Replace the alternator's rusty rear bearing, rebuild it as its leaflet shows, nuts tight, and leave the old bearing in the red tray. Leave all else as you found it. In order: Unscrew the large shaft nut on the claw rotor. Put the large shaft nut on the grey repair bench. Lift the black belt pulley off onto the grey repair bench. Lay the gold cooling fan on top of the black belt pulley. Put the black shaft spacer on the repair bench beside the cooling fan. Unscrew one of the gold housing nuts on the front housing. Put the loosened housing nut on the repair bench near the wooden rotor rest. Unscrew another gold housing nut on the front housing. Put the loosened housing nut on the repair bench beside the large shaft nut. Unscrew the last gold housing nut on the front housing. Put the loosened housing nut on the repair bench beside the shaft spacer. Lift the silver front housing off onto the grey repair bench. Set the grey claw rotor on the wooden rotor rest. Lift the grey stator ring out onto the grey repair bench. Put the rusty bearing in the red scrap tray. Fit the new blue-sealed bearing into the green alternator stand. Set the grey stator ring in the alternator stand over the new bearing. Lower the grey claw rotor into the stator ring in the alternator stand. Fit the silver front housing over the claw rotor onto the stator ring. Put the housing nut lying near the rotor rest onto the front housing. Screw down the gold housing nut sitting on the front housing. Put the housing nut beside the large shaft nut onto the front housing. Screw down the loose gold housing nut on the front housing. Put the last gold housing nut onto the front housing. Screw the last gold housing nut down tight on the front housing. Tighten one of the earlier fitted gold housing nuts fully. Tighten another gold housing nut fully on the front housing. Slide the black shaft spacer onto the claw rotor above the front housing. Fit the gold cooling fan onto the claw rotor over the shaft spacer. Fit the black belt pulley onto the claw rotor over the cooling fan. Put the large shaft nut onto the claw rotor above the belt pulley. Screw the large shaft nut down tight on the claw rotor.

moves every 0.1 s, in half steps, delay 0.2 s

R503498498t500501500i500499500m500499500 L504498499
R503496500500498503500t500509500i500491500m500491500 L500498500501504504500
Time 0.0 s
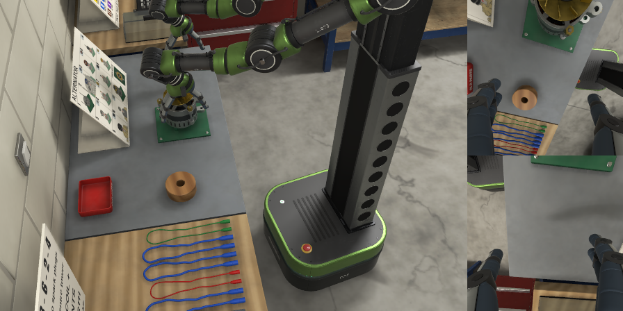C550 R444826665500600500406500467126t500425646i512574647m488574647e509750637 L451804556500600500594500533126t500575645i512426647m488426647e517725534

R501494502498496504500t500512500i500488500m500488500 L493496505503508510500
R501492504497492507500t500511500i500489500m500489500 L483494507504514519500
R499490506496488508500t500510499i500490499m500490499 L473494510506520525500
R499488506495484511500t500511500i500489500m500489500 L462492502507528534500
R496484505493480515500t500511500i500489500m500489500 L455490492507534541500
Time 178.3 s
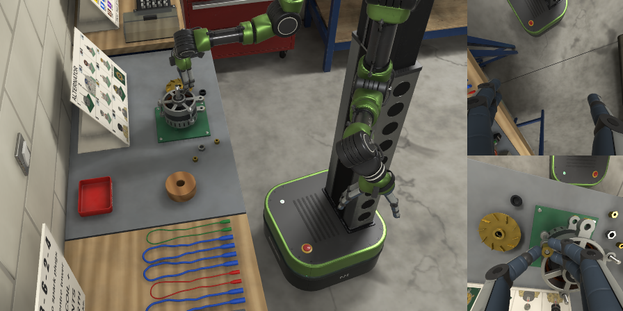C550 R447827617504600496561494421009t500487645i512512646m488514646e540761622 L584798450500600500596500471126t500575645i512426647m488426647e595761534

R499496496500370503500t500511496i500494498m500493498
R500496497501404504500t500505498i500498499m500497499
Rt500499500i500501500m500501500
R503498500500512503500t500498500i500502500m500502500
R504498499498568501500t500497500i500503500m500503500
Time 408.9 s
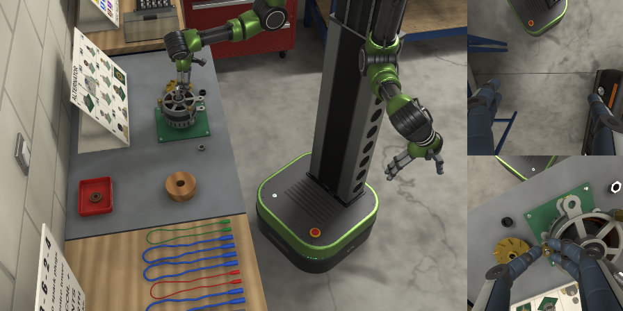C550 R448828617499600496480495402010t500486645i512513647m488513647e525762632 L623798480500600500600500505126t500575645i512426647m488426647e605761563

Rt500493500i500506500m500507500
R501498502i500507500
Rt500497500i500504500m500504500
R500498500500480500500t500499500i500501500
R500500500500438500500
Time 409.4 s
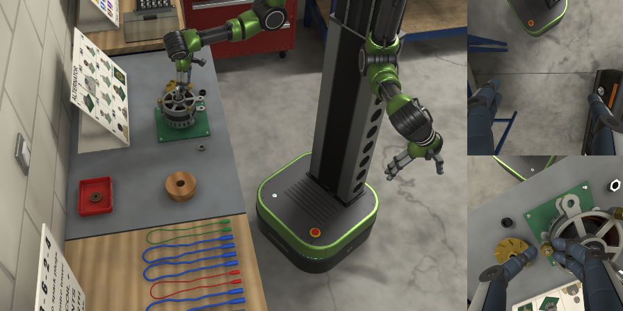C550 R448828617499600495479495402024t500479645i512521647m488520647e525762632 L623798480500600500600500505126t500575645i512426647m488426647e605761563

R499500498500398500500
R500498500500376500500
R500498500500368500500
R501498502500366500500
R498498501501384502500t500504500i500495500m500494500
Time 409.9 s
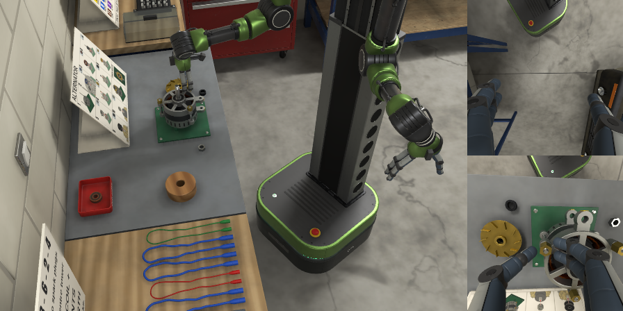C550 R447828616503600495545494411024t500479645i512520647m488520647e533762634 L623798480500600500600500505126t500575645i512426647m488426647e605761563

R498498501500426503500
R498498501500464503500t500504500i500495500m500494500
R500500503500490503500t500504500i500495500m500494499
R500500503500500500500t500504500i500495500m500494499
R501500502500502500500t500504500i500499500m500494500
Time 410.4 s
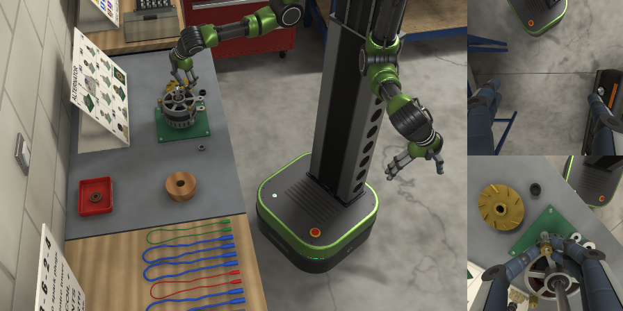C550 R447828616504600497584495445014t500484645i512515647m488514647e540762637 L623798480500600500600500505126t500575645i512426647m488426647e605761563

R501498502500514500500t500504500m500500499
R502498503500540500500t500503499i500496499m500497499
R502500503500564500500t500510495i500489496m500491496
R502500503500580500500t500515492i500485494m500487494
R504500502500586500500
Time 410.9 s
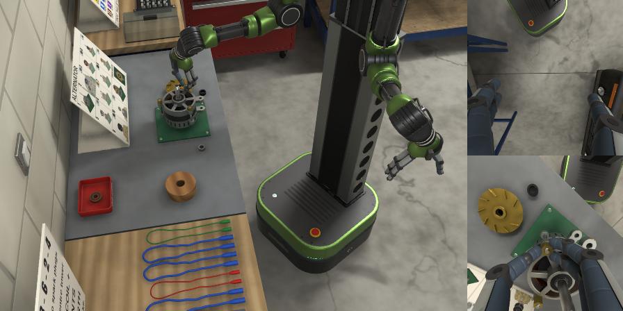C550 R447828616504600496572495431009t500487645i512514647m488512647e538762636 L623798480500600500600500505126t500575645i512426647m488426647e605761563

R504498502500588500500t500516492i500486494m500486494
R505498504500574500500t500509496i500492497m500492497
R505498504502548499500t500501500i500499500m500500501
Rt500498500i500502500m500505501
Rt500497500i500503500m500505501
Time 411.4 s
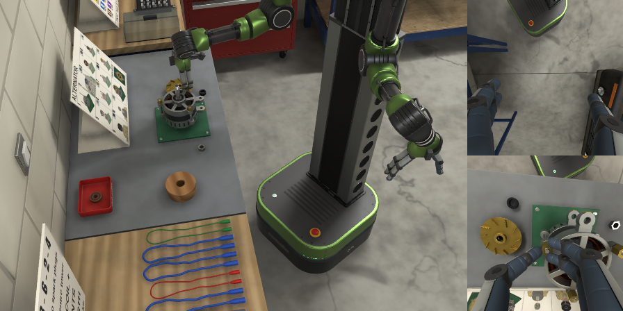C550 R447828617501600495525495403007t500487644i512513647m488509646e531762634 L623798480500600500600500505126t500575645i512426647m488426647e605761563

R504500502500502500500t500496500i500504500m500506500
Rt500495501i500505500m500509501
Ri500505500m500509501
R503498500t500497500i500503499m500508500
Rt500498500i500501500m500503500
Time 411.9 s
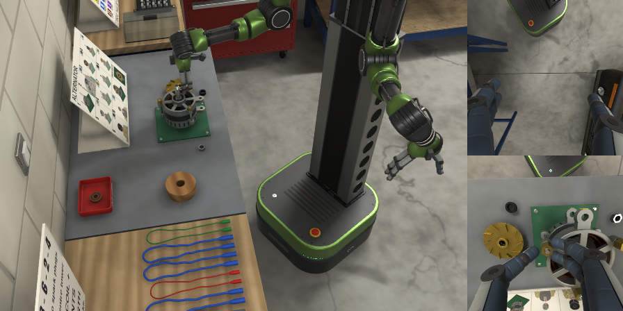C550 R447828617501600495521495402020t500481645i512519647m488518647e531762633 L623798480500600500600500505126t500575645i512426647m488426647e605761563

R500488500m500499500
R500478500m500498500
R494464502
R488458504500498500500
R465458505500492500500
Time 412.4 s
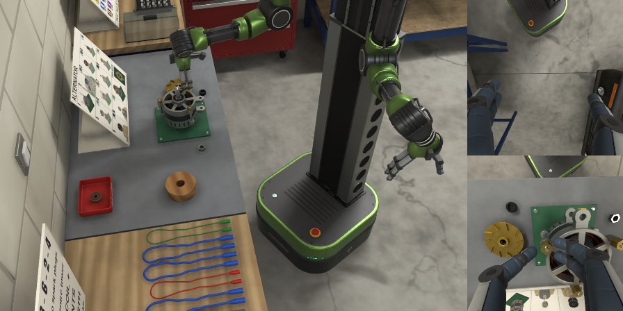C550 R447825617501600495521495402024t500479645i512520647m488520647e531762633 L623798480500600500600500505126t500575645i512426647m488426647e605761563

R441464503500488500500
R419474489500480500500
R406482471500476500500
R413494446500472500500
R427502424500472500500
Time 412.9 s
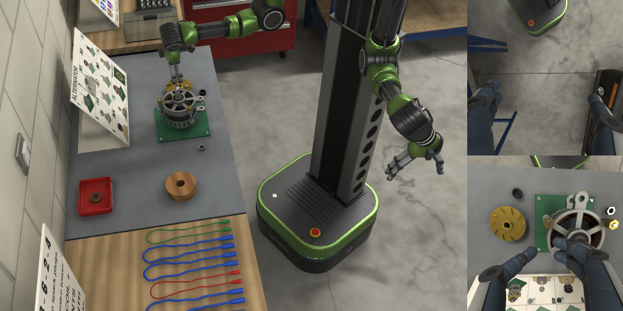C550 R434818615502600495531495405024t500479645i512520647m488520647e520761630 L623798480500600500600500505126t500575645i512426647m488426647e605761563

R453514416500474500500
R473522421500480503500
R490532441500486503500
R497538465
R501538484
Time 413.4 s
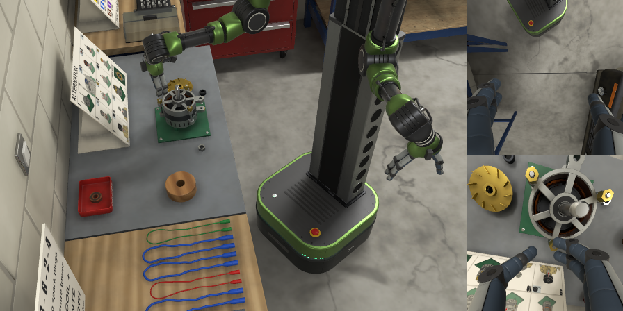C550 R423822599502600496547496412024t500479645i512520647m488520647e509757623 L623798480500600500600500505126t500575645i512426647m488426647e605761563

R499530496
R500520500
hold
hold
hold
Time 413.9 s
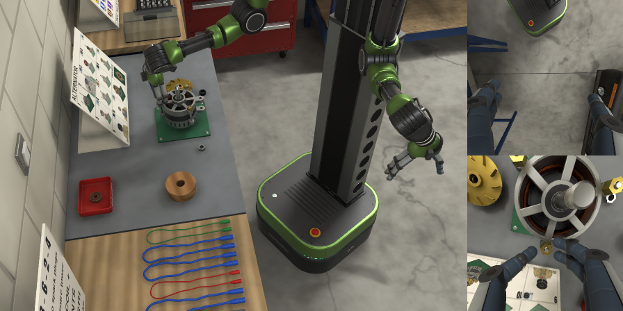C550 R423828597502600496548495412024t500479645i512520647m488520647e507757621 L623798480500600500600500505126t500575645i512426647m488426647e605761563

R504498502500492500500
R504498502500486500500t500503500i500495500m500496500
R501498502500486500500t500504500m500495500
R500498503500490500500t500504500i500494500m500495500
R500498503500496500500t500504500i500494500m500495500
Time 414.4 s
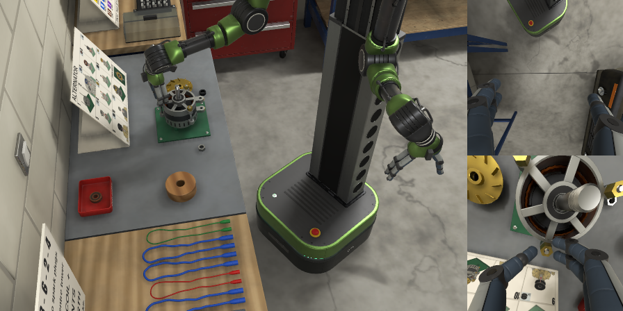C550 R423828597502600496553495415019t500481645i512517647m488518647e508757622 L623798480500600500600500505126t500575645i512426647m488426647e605761563

R501498502500500500500t500504500i500494500m500495500
Rt500504500i500500499m500495500
R501498502500506500500t500504500m500499500
R501500502500528500500t500503499i500494498m500496499
R502500503500556500500t500510495i500487496m500491496
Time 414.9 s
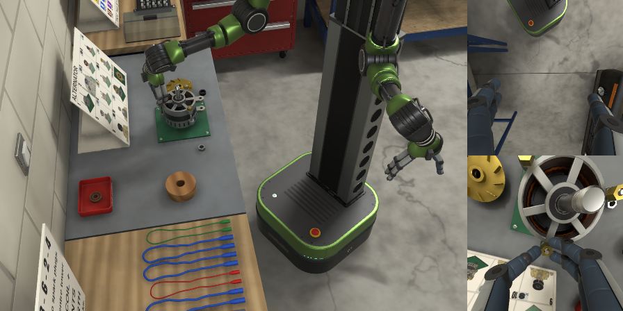C550 R423828598503600496553495416011t500486646i512515647m488513647e508757622 L623798480500600500600500505126t500575645i512426647m488426647e605761563

R504500502500576500500t500514493i500484495m500487494
R504498502500584500500t500515493i500485494m500487494
R503496500500586500500t500513494i500488495m500489495
R503496500500582500500t500511495i500491496m500491496
R501496502500558500500t500504499i500497499m500497499
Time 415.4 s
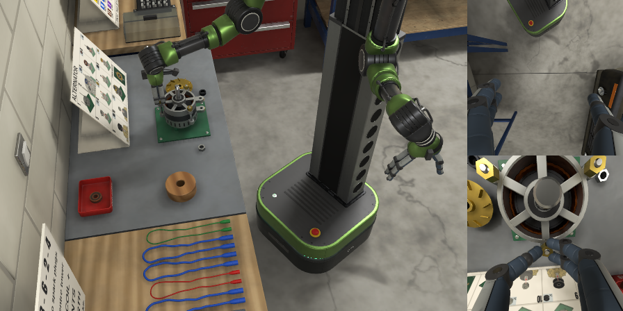C550 R424828598500600495506495400006t500488644i512511646m488511646e502754619 L623798480500600500600500505126t500575645i512426647m488426647e605761563

R501496502500532500500t500499500i500501500m500501500
Rt500498500i500502500m500502500
Rt500497500i500503500m500503500
Rt500496500i500504500m500504500
Rt500494500i500508500m500507500
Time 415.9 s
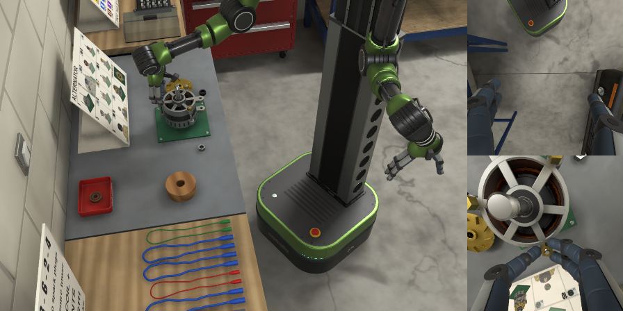C550 R424828598499600495480495402011t500485645i512513647m488514647e498753618 L623798480500600500600500505126t500575645i512426647m488426647e605761563

Ri500507500m500505500
hold
R501500502500490500500i500501500
R502500499500454500500t500499501
R502500499500414500500
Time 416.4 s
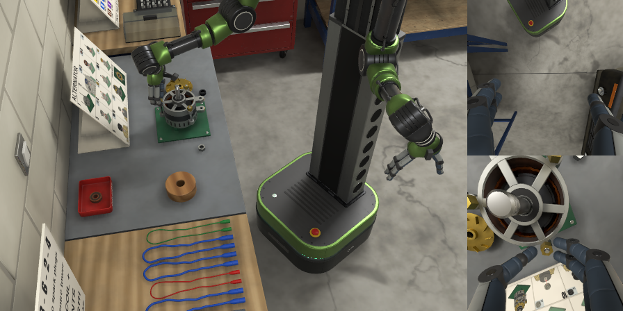C550 R424828598499600495481495402024t500479645i512521647m488520647e498753618 L623798480500600500600500505126t500575645i512426647m488426647e605761563

R500498500500386500500
R501498502500376500500
R501498502501372502500
R501498502501380502500t500506500i500495500m500495500
R500498503501416502500
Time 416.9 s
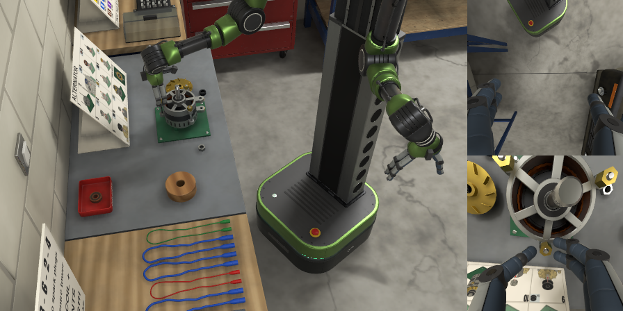C550 R424828597503600495554494416025t500478646i512520647m488520647e508757622 L623798480500600500600500505126t500575645i512426647m488426647e605761564

Rt500506500i500495500m500495500
R500500503t500506500i500495500m500495500
Rt500506500i500495500m500495500
Rt500504500i500495500m500495500
R501498502498508501500t500506497i500496498m500496498
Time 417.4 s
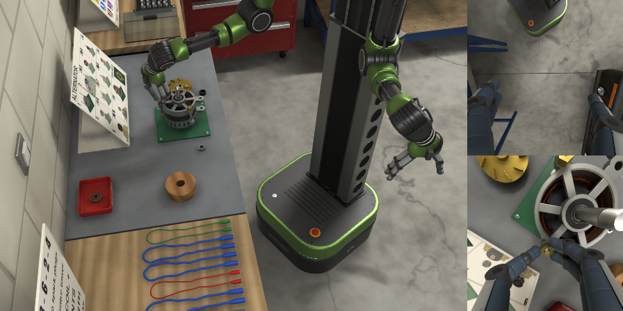C550 R423828597504600498581495441010t500487646i512514647m488514647e513759625 L623798480500600500600500505126t500575645i512426647m488426647e605761563

R501500502498532501500t500513493i500490495m500490495
R501500502500558500500t500521488i500484492m500484492
R504498502500576500500t500521489m500484493
R504496502500584500500m500484493
R504496502500588500500
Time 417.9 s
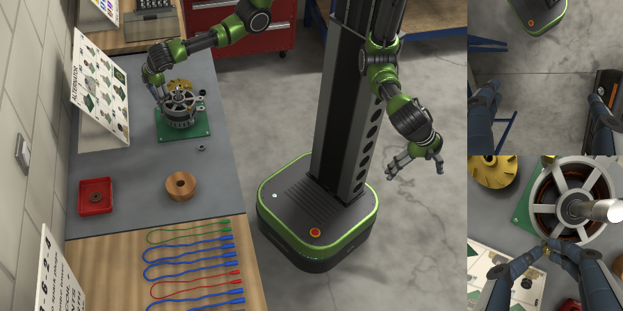C550 R423828598503600496562495422005t500489644i512511646m488512646e510758623 L623798480500600500600500505126t500575645i512426647m488426647e605761563

R503496500502582499500t500514493i500490496m500489495
R503496500502558499500t500504498i500497499m500497499
Rt500499500i500501500m500501500
R500496500500512500500t500498500i500502500m500502500
Rt500497500i500504500m500503500
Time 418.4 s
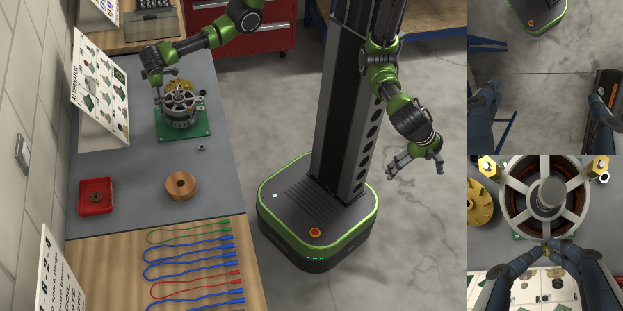C550 R424828598501600495518495402008t500487645i512512646m488513646e503755620 L623798480500600500600500505126t500575645i512426647m488426647e605761563

Rt500496500i500505500m500504500
R500498500t500493500i500507500m500506500
Ri500507500m500504500
Ri500503500
R503498500500490500500
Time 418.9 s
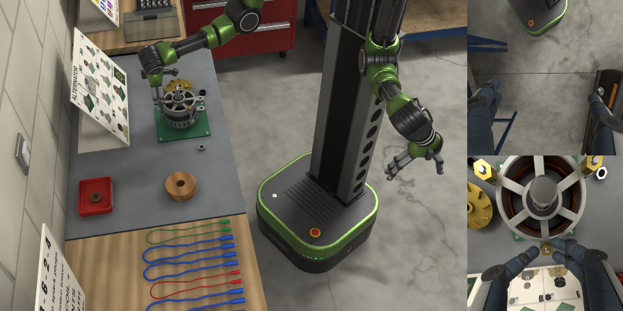C550 R423828598501600495516495401022t500480645i512520646m488519646e502755619 L623798480500600500600500505126t500575645i512426647m488426647e605761563

R503498500500476500500i500501500
R503498500500474500500t500504500i500496500m500495500
R501498502500480500500
R501500502
R501500502500498500500t500504500i500496500m500495500
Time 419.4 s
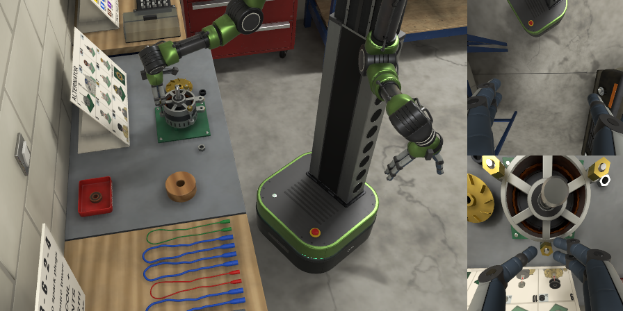C550 R424828598502600495528495404019t500481645i512519646m488517646e504756620 L623798480500600500600500505126t500575645i512426647m488426647e605761563

Rm500495500
Rt500504500i500496500m500495500
R504498502500518500500t500504501i500496501m500495500
R504498502500546500500i500501501m500501500
R504500502500570500500t500504498i500497499m500495498
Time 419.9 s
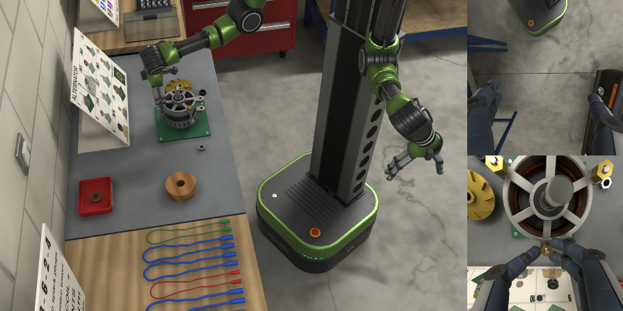C550 R423828597502600495527495404010t500486645i512515647m488512647e504755620 L623798480500600500600500505126t500575645i512426647m488426647e605761563

R504500502500582500500t500512493i500491495m500488494
R506500501500586500500t500518490i500486494m500484493
R506498501500586500500t500513493i500491496m500488495
R507496500500568500500t500506498i500496499m500495498
R506496498500542500500t500498501i500501500m500504501
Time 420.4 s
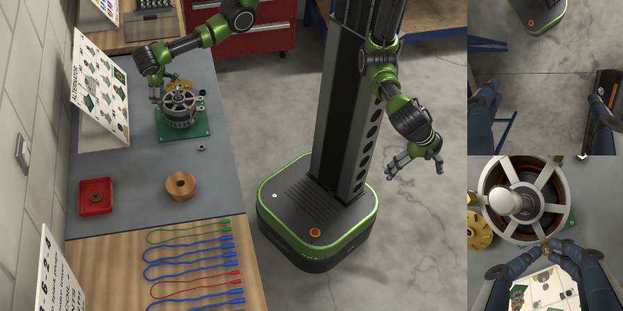C550 R424828598498600495471495405006t500488644i512513646m488508645e497752618 L623798480500600500600500505126t500575645i512426647m488426647e605761563

Rt500497501i500503500m500505501
Rt500496501i500504501m500505501
R503498500t500495500i500505500m500506500
Rt500494500i500505500m500508500
R501498502500500500500t500495500i500503500m500508500
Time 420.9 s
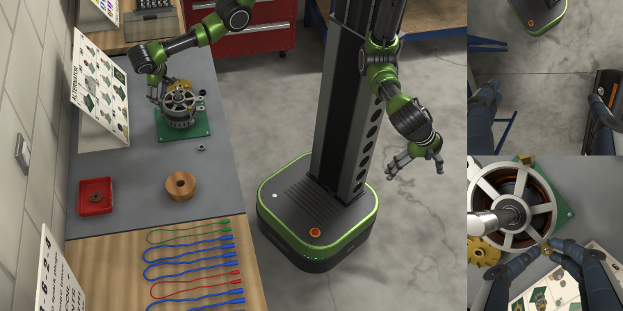C550 R424828598497600496454495412015t500484645i512517646m488515647e495751618 L623798480500600500600500505126t500575645i512426647m488426647e605761564

R501498502m500504500
R501496502t500498501m500501500
R501490502500494500500
R501482502500488500500m500499500
R503472500500482500500t500501500
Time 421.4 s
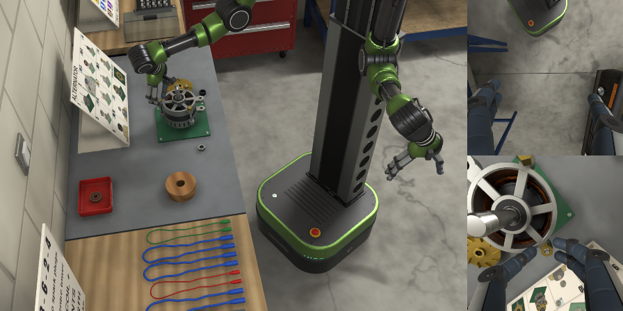C550 R424827598498600496454495411025t500478646i512520646m488521647e495751618 L623798480500600500600500505126t500575645i512426647m488426647e605761563

R503466498500476500500
R506466488500468500500
R513468476500464500500
R520472459500460500500
R526476450500456500500
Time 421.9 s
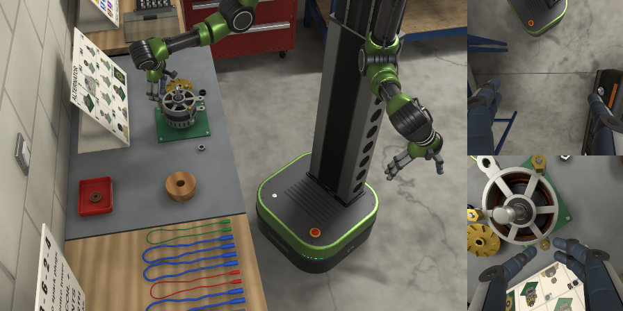C550 R425821596499600495472495404024t500479646i512520646m488520646e498753618 L623798480500600500600500505126t500575645i512426647m488426647e605761563

R528484453500454500500
R528488463500452500500
R526492474500452500500
R525496480500452500500
R524496483500452500500
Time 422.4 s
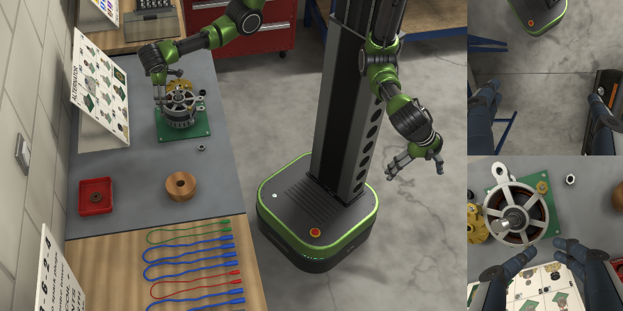C550 R430818587500600495505495400024t500479646i512520646m488520646e505755617 L623798480500600500600500505126t500575645i512426647m488426647e605761563

R526498484500454500500
R526498489498454501500
R529500492498452501500
R528500495500452500500
R531500495500452500500
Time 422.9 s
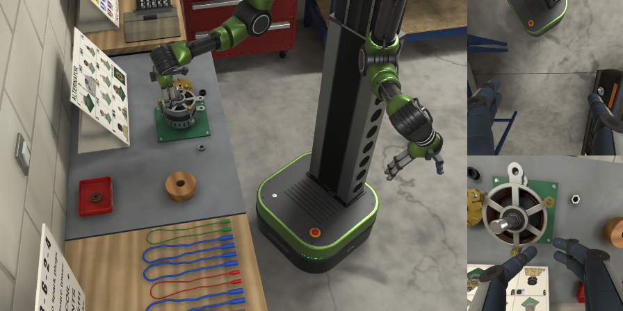C550 R435818584502600495539495408024t500479646i512520646m488520646e512758619 L623798480500600500600500505126t500575645i512426647m488426647e605761563

R530502498500454500500
R533502501498454501500
R533504506500454500500
R535506507500452500500
R536508509500452500500
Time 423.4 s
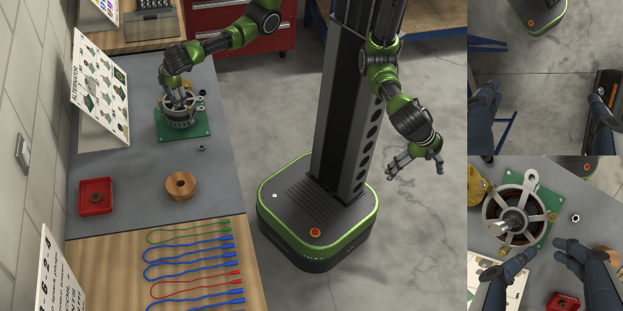C550 R442818583504600496568495427024t500479646i512520646m488520646e521761624 L623798480500600500600500505126t500575645i512426647m488426647e605761563

R537510511498454501500
R536512513498456501500
R532516514498460501500
R526526513500468500500
R519534509500478500500
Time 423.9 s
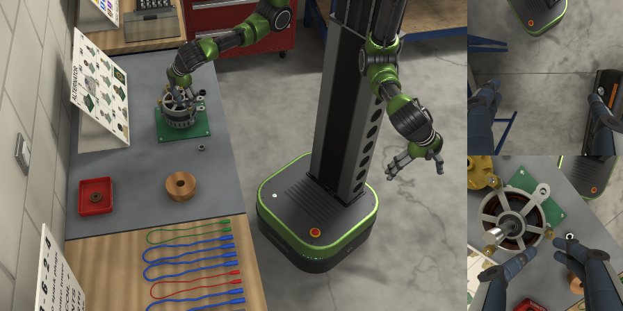C550 R449821585504600498588495454024t500479646i512520646m488520646e531762631 L623798480500600500600500505126t500575645i512426647m488426647e605761563

R512536506
R505532504
R504522502
R501510502
hold
